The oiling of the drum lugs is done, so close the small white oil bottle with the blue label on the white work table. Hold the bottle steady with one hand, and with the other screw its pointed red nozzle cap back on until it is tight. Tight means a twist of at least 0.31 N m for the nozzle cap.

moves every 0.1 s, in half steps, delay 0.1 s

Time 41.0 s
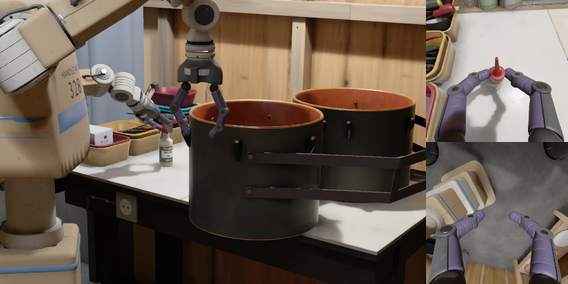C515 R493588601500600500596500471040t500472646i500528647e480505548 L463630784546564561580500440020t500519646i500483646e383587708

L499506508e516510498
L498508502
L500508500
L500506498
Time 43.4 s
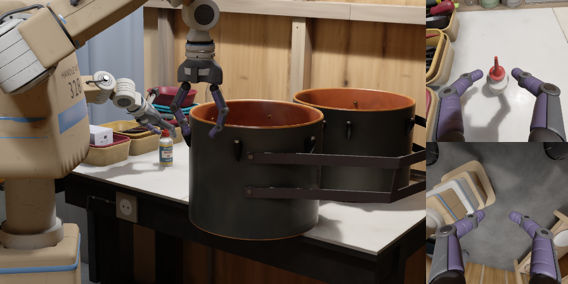C515 R493588601500600500596500471040t500472646i500528647e480505548 L463636786547562563580500440053t500536646i500466646e385590705

L495520495522500483500i500494500
L496524496526500481500
L496526496526500481500
L497526494526500481500
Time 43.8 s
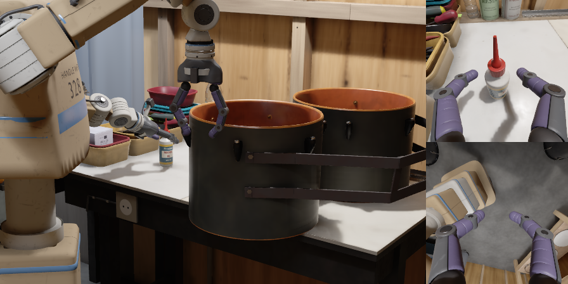C515 R493588600500600500596500471040t500472646i500528647e480505548 L463642786555542572580499440063t500540646i500461646e384597698

L497526494526500483500
L497524494526500483500
L498512496
L498502496505500495500
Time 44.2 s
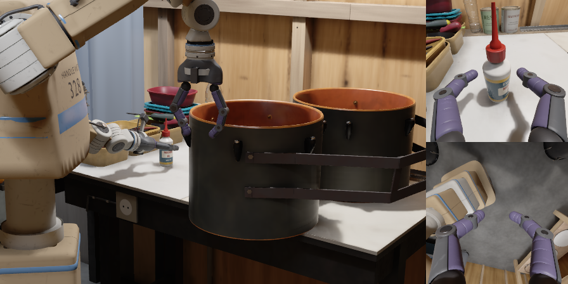C515 R493588601500600500596500471040t500472646i500528647e480505548 L463646786558526577580500440063t500540646i500460646e389602692

L498496498
hold
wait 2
Lt500495500i500505500
hold
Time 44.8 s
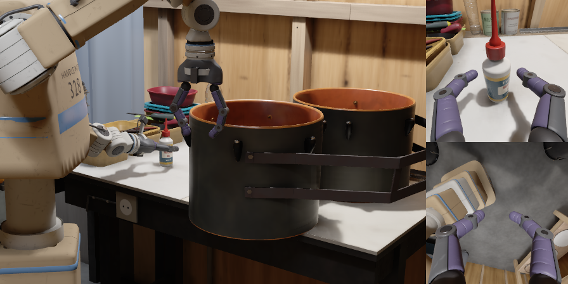C515 R493588600500600500596500471040t500472646i500528647e480505548 L463646786558525577580500440062t500539646i500461646e389602692

Lt500495500i500505500
Lt500495500i500505500
Lt500495500i500505500
Lt500495500i500505500
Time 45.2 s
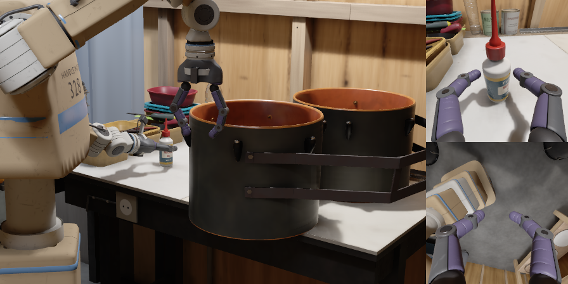C515 R493588600500600500596500471040t500472646i500528647e480505548 L463646786558525577580500440049t500533646i500467646e389602692

Lt500495500i500505500
Lt500495500i500505500
Lt500495500i500505500
L498492496t500499500i500501500
